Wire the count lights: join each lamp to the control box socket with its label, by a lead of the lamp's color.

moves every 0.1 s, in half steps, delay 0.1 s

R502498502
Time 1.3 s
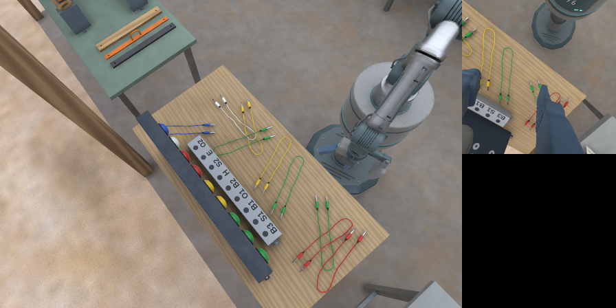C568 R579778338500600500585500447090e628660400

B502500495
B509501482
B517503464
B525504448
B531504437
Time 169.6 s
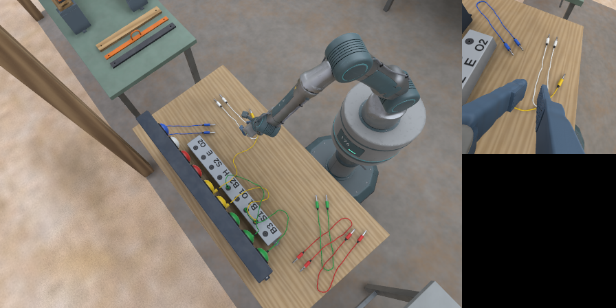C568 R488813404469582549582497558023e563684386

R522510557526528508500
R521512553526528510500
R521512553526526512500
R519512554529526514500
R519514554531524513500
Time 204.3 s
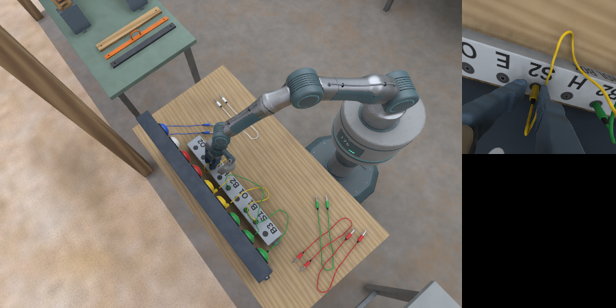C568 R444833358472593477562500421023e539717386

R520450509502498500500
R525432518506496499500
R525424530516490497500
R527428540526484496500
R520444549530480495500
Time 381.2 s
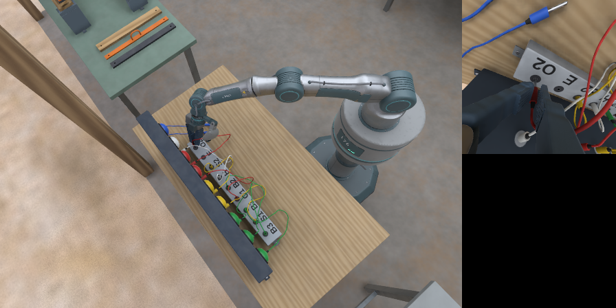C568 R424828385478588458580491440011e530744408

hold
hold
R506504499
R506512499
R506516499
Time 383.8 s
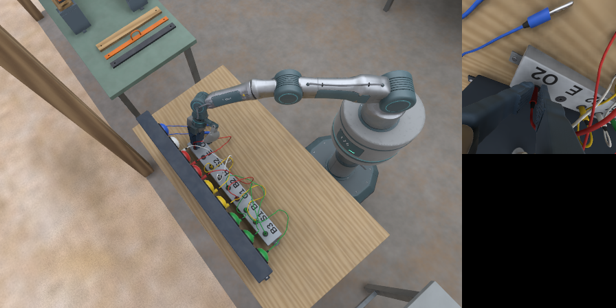C568 R424834385478588458580491440012e529748408

hold
hold
R507492503
R511482504
R516460514
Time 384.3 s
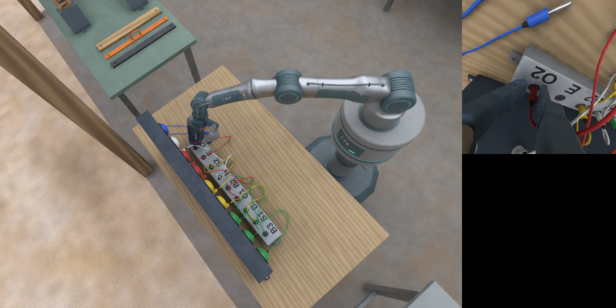C568 R425832385478588457580491440023e530746408

R522440525
R529420540
R539410550
R548404555
R555406550
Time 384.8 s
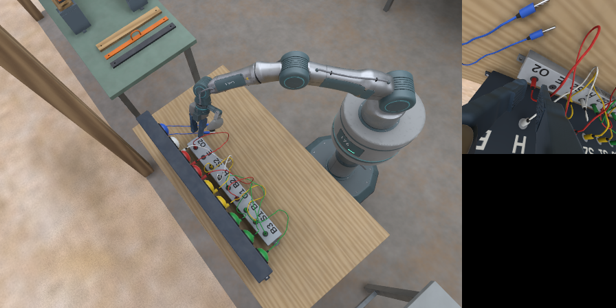C568 R432813396477587457580491440023e536723414

R558420545
R560440543
R548462535
R527482518
R509496505502500498500
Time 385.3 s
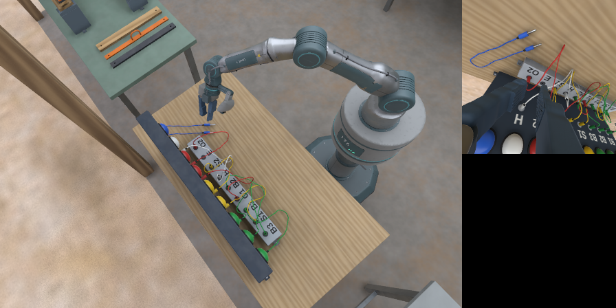C568 R444800405477587457580491440023e545705418

hold
hold
B500498500
B500493500
R502496500 B500485500
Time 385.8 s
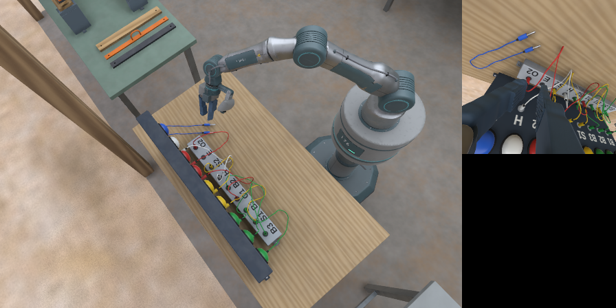C568 R443800406478588458580491440023e544706419

B500476500
B500467500
B500459500
B500453500
R504496499 B500447500
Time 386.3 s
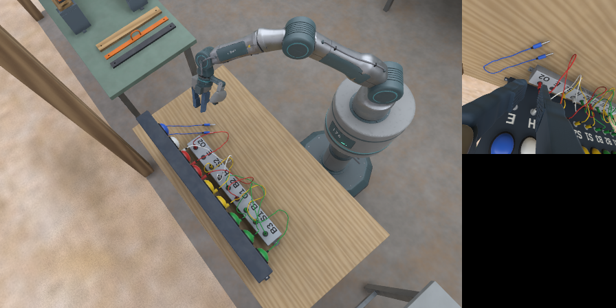C568 R432801420478588458580491440023e533706433

B500441500
B500436500
B500433500
B500430500
B500428500
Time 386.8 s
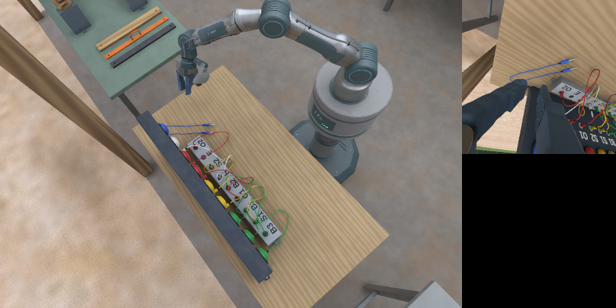C568 R412800445478588458580491440023e513706458

B499428500
B499429499
B500430499
B500432500
B500435500
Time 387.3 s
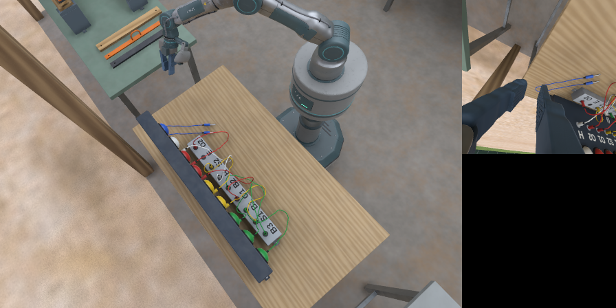C568 R392800472478588458579491440023e495706482

B500440500
B500445500
B500452500
B500458500
B500466500
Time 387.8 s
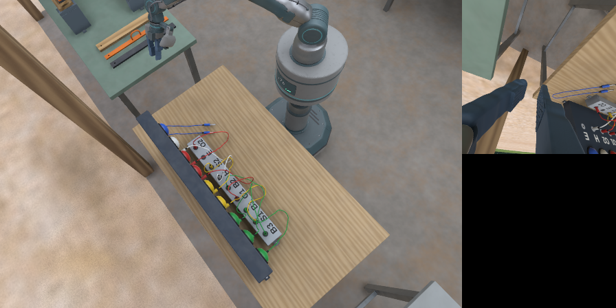C568 R373800496478588458579491440023e474705509

B500474500
B500482500
B500491500
hold
hold
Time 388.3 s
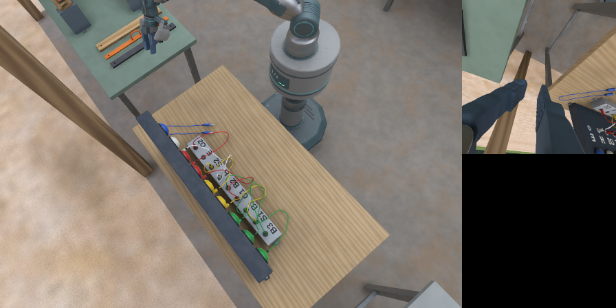C568 R368800502478588458580491440023e469705515

hold
hold
hold
hold
R506498497
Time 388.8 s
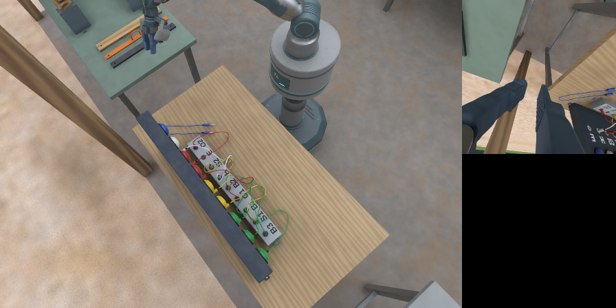C568 R368800502478588458579491440023e468706515

R519502479500498498500
R534506458497496494500
R548508435487502496500
R556510424478510502500
R554508424475518506500
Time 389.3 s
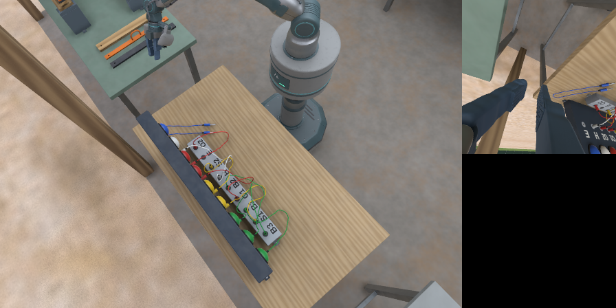C568 R375803493480586453579486440023e470702512

R547508431475524508500
R546510432479530509500
R549512429485534509500
R556512424495538507500
R560514419503538504500
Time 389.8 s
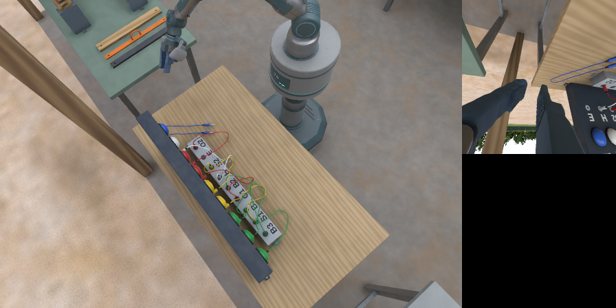C568 R388806472458575448561480423023e480688503

R563518417510536500500
R566520418516532497500
R568520418519528493500
R566520420520524489500
R551516441514516490500
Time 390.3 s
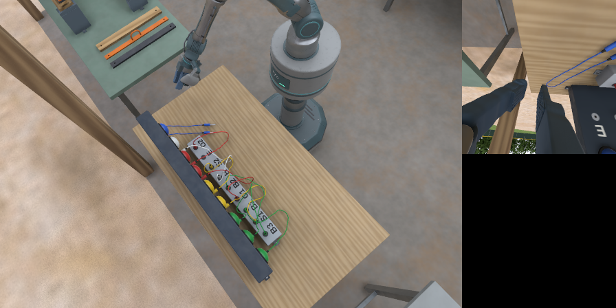C568 R405812451450582473537491407023e490681483

R533510466507510491500
R521506482503506493500
R517506483503504493500
R517506481503504495500
R517506481503506495500
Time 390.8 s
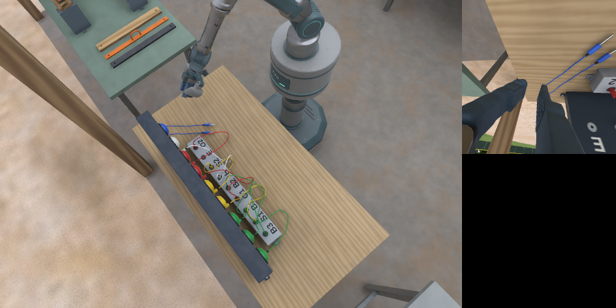C568 R410814445454586480530494405023e492681477

R519506481503506495500
R521504480503504493500
R526506473502506489500
R541514455503510479500
R556524434501514467500
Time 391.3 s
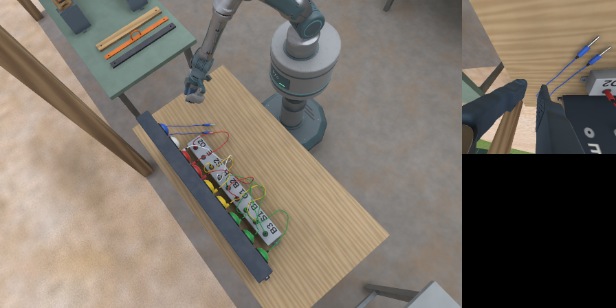C568 R415816438459590486524496403023e493682471

R565530425498516462500
R563532427494516463500
R552532445490514465500
R543538452488514465500
R533552464489512469500
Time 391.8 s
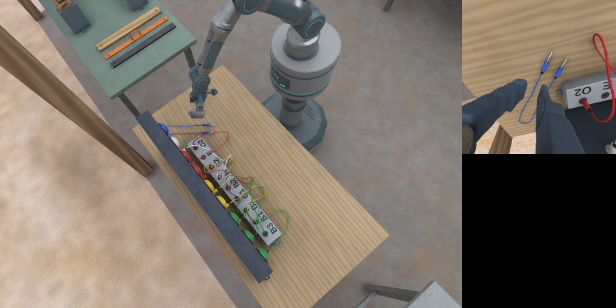C568 R429825422488598485507486401023e490689462

R522562476494508475500
R513558490497504482500
R504542499
R503526504
R503516504500500500500
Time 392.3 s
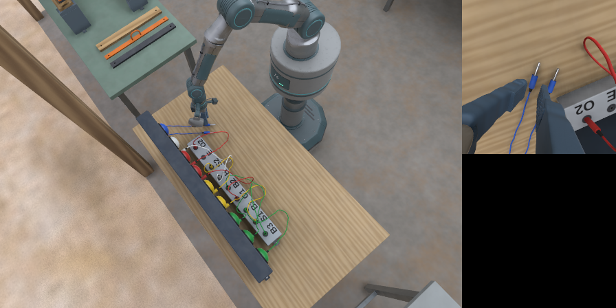C568 R432838419500598483501483402023e483699459

hold
R500502500
R502500500
hold
hold
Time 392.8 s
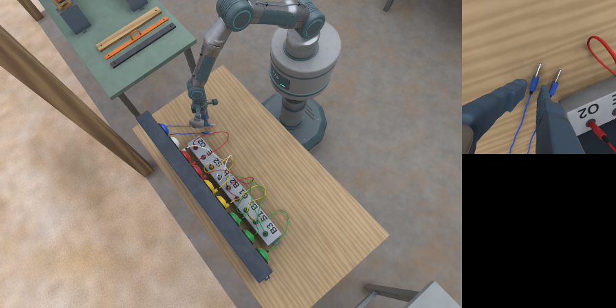C568 R432840419500599483501483402023e482700458

hold
hold
hold
R498498502
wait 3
R506506499500506500500
R508516497500510500500
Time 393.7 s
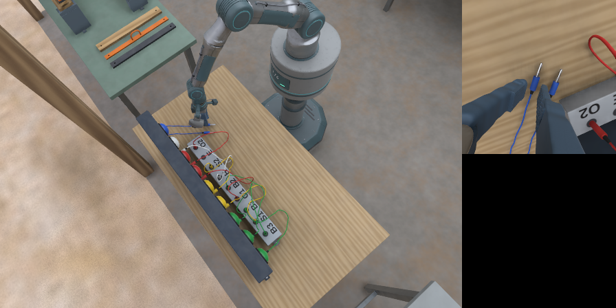C568 R432841419500599483500483401023e482700458

R508524497500508500500
R504524499
R502522502
R502518502
R502512500
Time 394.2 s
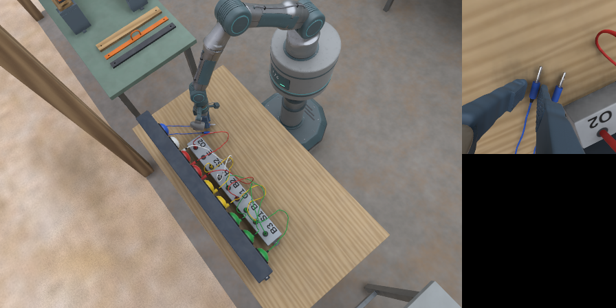C568 R433847418500599483496483402023e480704457

R502508500
R502504500
hold
hold
R502504500500500500477
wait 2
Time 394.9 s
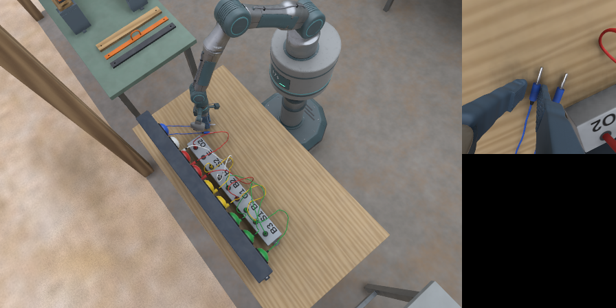C568 R433848418500598483496483402020e479705456

hold
hold
hold
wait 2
R511500508500496500500
R521496519500490500500
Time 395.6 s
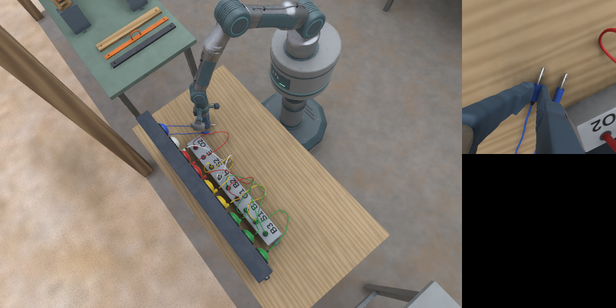C568 R433848418500598483497483402010e479705457

R531496529500486502500
R536496537500484502500
R548496545500480500500
R555498554500476498500
R560498557500474500500
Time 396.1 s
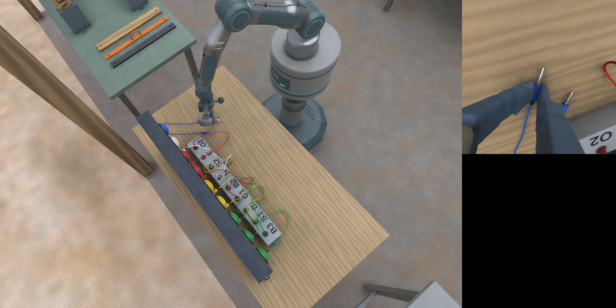C568 R442847427502598483511482402010e481699461

R560498559502472500500
R562498557502472500500
R562498557502472498500
R560498557500472500500
R557498553500474500500
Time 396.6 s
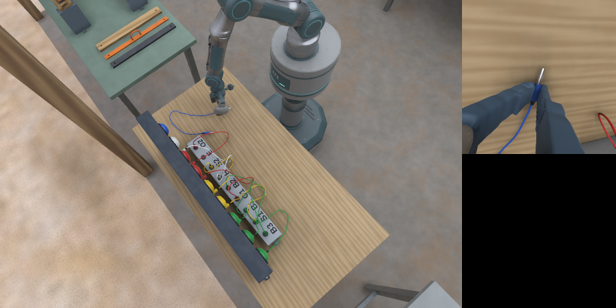C568 R456847440505598484532483407010e482695466

R540500536502484500500
hold
hold
hold
hold
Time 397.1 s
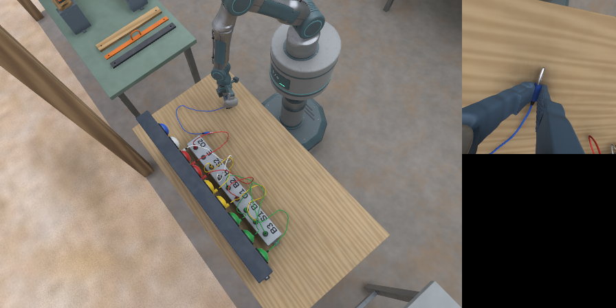C568 R463847448507599485543483411010e483693469

R502494502498500500513
R502492500
R504482497
R505472495
R506460497502498498500
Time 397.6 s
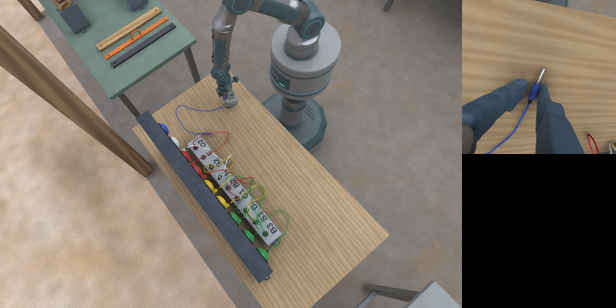C568 R463845447508598484543482412023e485690469

R504454497505498493500
R504460499511498482500
R504474501518498473500
R505482505521496470500
R505484505521496470500
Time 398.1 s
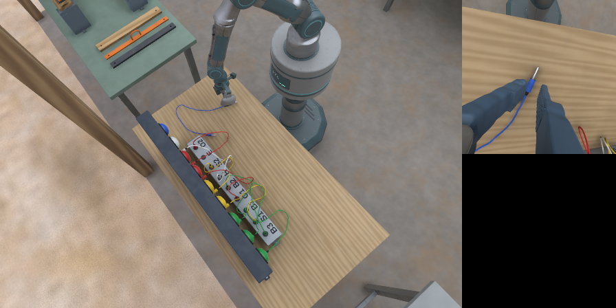C568 R464836447521597493543485411023e487688469

R505482503519498468500
R504482501519498468500
R504482501521496468500
R504482501521496470500
R504480501521496470500
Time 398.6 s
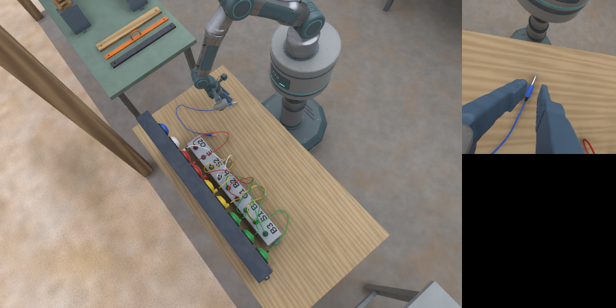C568 R464832448547587512542490410023e481698463

R502480502519496468500
R502482500519496468500
R500486498519498468500
R502494498521498468500
R504502501521496468500
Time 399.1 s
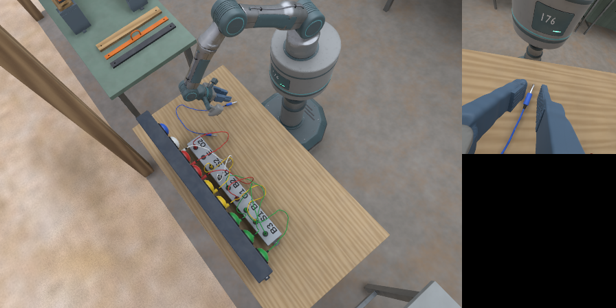C568 R464828448568568527542495409023e473713458

R506506501519496468500
R507508503519498470500
R505510503518498473500
R505512503516498475500
R504518501511498482500
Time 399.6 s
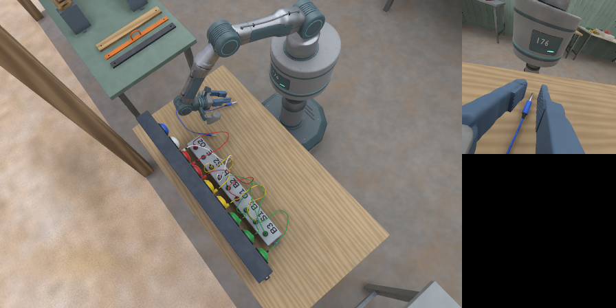C568 R464830448581543539544499410023e467734453

R504526501
R504524501502500498500
R502516502
R502508500500500500500
R502504500
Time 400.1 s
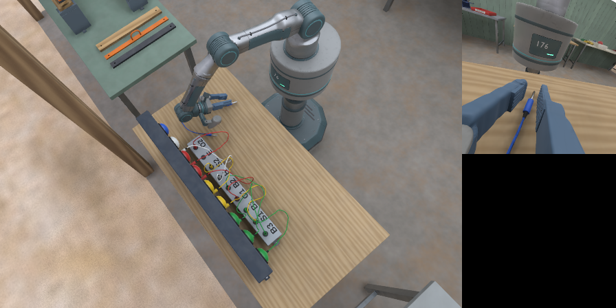C568 R464836448584536541544500410023e466742452

hold
hold
hold
R502502500500506500500
R500504500500514500500
R500506500500518500500
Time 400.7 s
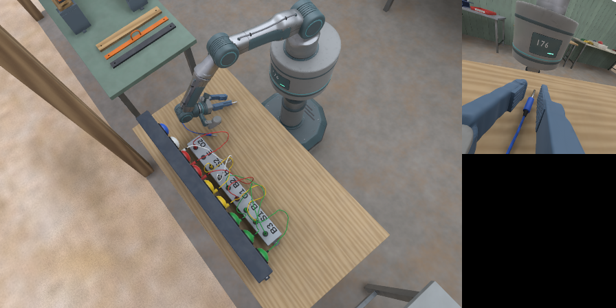C568 R464837448585536539542500409023e465743453

R500508500500516500500
R502518500500510500500
R502526502
R504524501
R502518500
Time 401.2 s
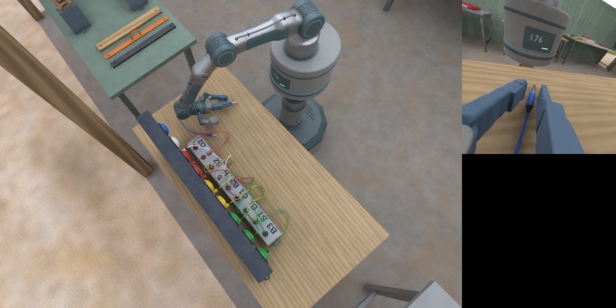C568 R464842448588535531533500406023e463748456

R502512500
R502508500
hold
R504504501
hold
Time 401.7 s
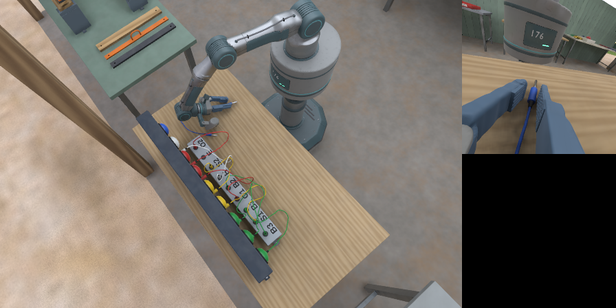C568 R464844448588535531533500406023e463750456

hold
R504504501500500502477
hold
hold
hold
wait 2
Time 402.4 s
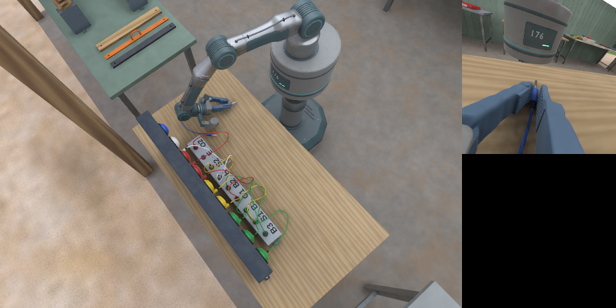C568 R464844448588535531533500406012e463750456

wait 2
R502478502498500502500
R502450500
R491416495497504507500
R480402491498510512500
R463398486499518516500
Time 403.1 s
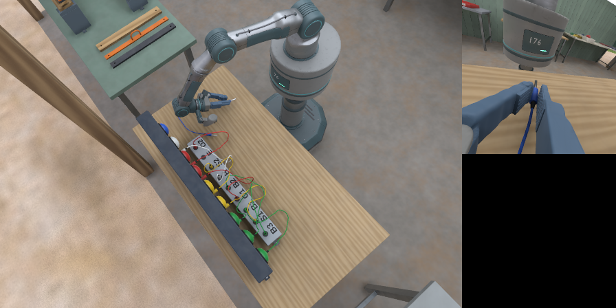C568 R462830447587540528530500405011e465735458

R454404481501524518500
R448414478503530518500
R447420476503534518500
R449426476503534518500
R449426476503536516500
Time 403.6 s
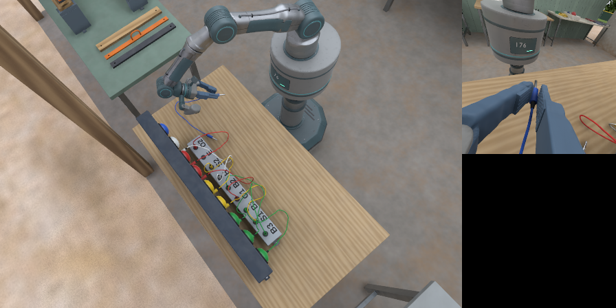C568 R448809442584554506504505400011e467719466

R451424474502536514500
R453416471502538512500
R462408468502538510500
R470400466501538508500
R478394465501536504500
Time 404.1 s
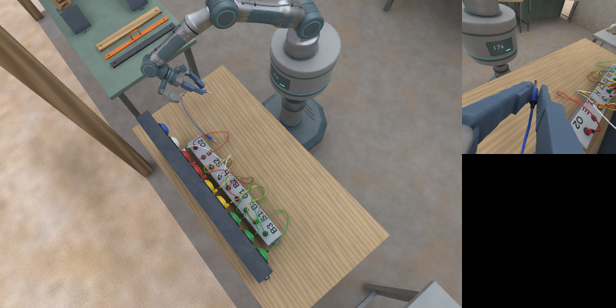C568 R437789435576562483473506404011e469710472

R486390462500534502500
R496390462500534498500
R504390463499532496500
R510390462499530494500
R514390461499530492500
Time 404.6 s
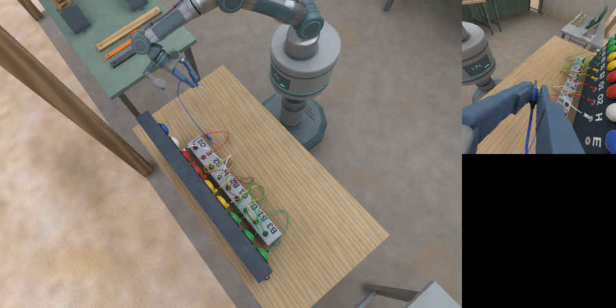C568 R435759424567562460444508418011e479693477

R520392462498528490500
R524392464496526488500
R526390463496524488500
R526390463496524487500
R525392466496522487500
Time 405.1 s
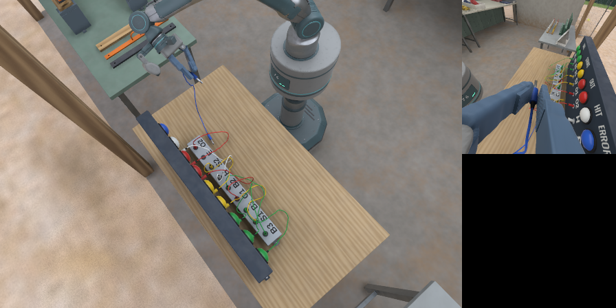C568 R440731414561555444427513433011e490682480

R523396468494520487500
R520402472494516487500
R518412477494514489500
R515424481494512491500
R514428484495512493500
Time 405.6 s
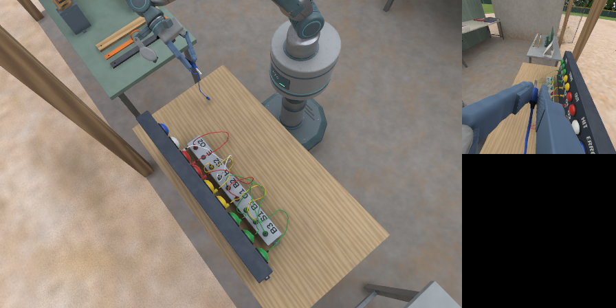C568 R444708408558547433420518443011e497676481

R512432486495510493500
R512432488493508495500
R511432490494506499500
R509432492494506501500
R507428493493506505500
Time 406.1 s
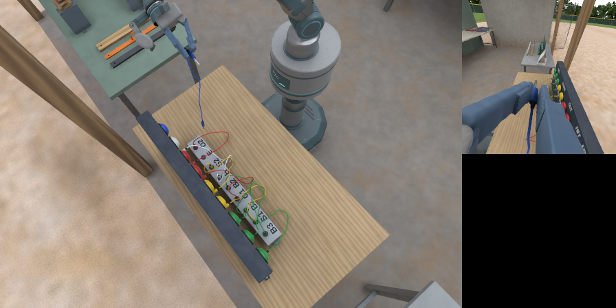C568 R446691405554542427416518448011e500674482

R505426495491504508500
R504422497490504514500
R502424500490502516500
R504428499491502518500
R504440497492502515500
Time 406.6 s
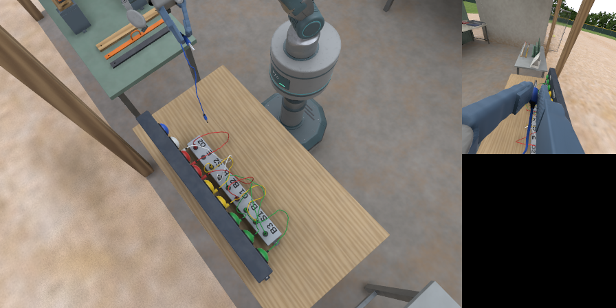C568 R446672404547542422414504450011e501673483

R504464499495502509500
hold
R502498500498500500500
hold
hold
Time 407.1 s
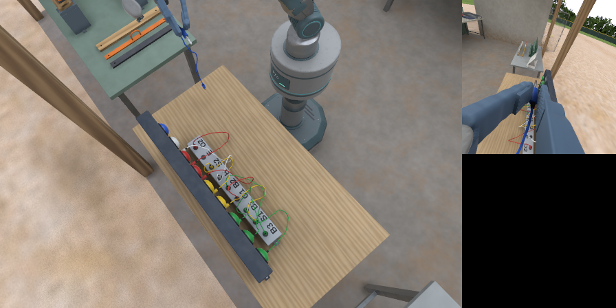C568 R445667404545542421413499451011e501673483

hold
hold
hold
hold
hold
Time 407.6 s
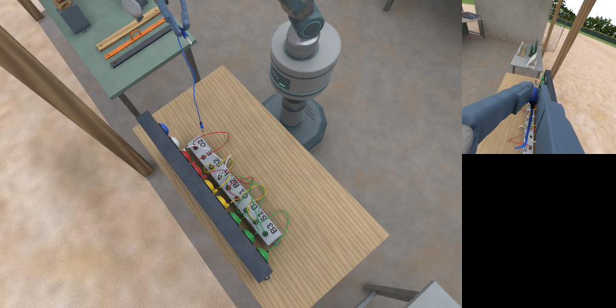C568 R445667404545542421413499451011e501673483

hold
hold
hold
hold
hold
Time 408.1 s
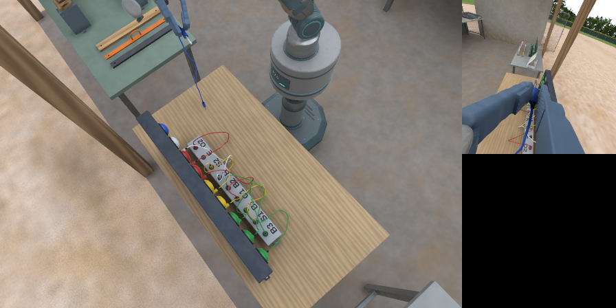C568 R445667404545542421413499451011e501673483

hold
hold
hold
hold
hold
